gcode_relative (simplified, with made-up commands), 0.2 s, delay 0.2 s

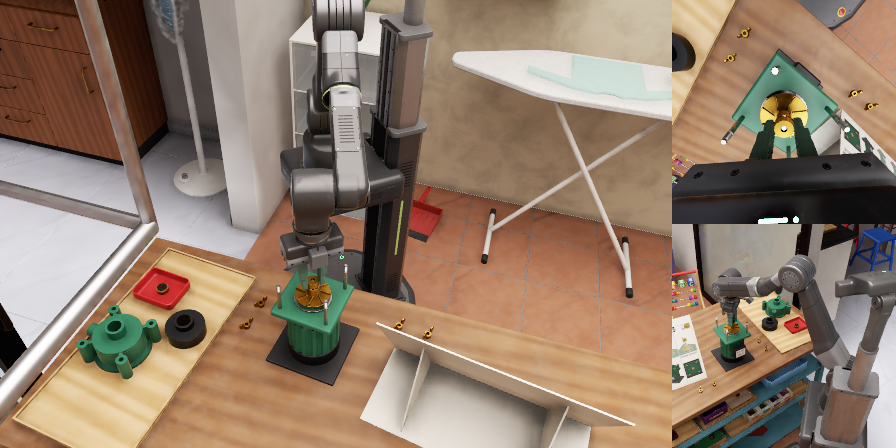R 302 514 220, 0 0 -100, -100 3 0, 24. Base. Camera 552 1203 1037, -29 -68 -67, -92 38 2

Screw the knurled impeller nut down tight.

G91 G1 X-0.6 Y-0.5 Z0.0 A0.4 B0.3 C1.9 S39.4
